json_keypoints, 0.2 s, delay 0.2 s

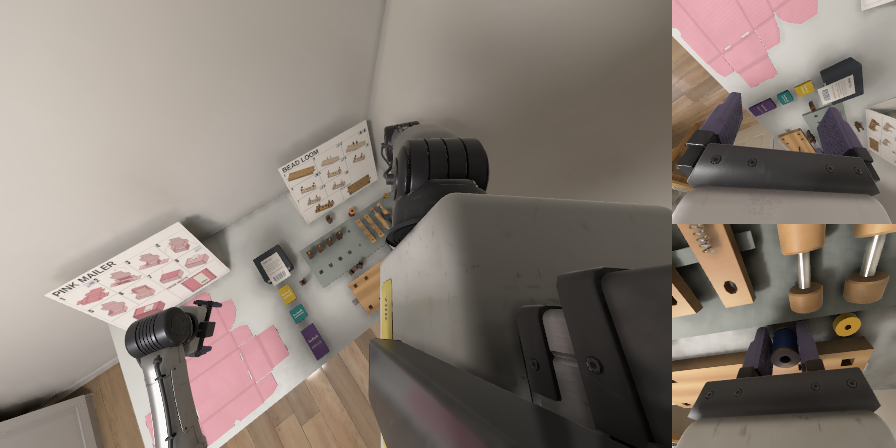R -73 -349 21, 0 0 -100, -78 -63 0, 31. L 497 4 328, 0 0 -100, 0 -100 0, 94. Base. Head -86 69. Camera 164 -56 974, 2 -36 -93, -100 -7 0
{"right": {"points": [-73.4, -349.0, 140.7, -53.6, -333.1, 20.7, -93.0, -364.9, 20.7]}, "left": {"points": [497.4, 4.3, 448.3, 497.4, -52.7, 328.3, 497.3, 61.3, 328.3]}, "base": [0.0, 0.0, 0.000], "head": [-1.502, 1.200]}

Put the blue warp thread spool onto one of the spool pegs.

{"right": {"points": [-74.1, -342.9, 167.4, -65.8, -336.6, 47.4, -81.9, -349.5, 47.4]}}
